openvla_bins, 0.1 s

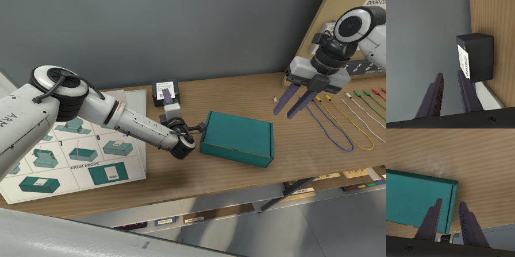R 292 -53 534, -13 58 80, 96 29 -5, 34. L -105 -128 650, -28 -69 67, 2 69 72, 28. Base. Head 10 52. Camera 555, 0 -61 -79

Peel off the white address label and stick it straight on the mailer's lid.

128 128 128 128 128 128 67 128 133 135 128 128 128 55 128 128 128 128 128
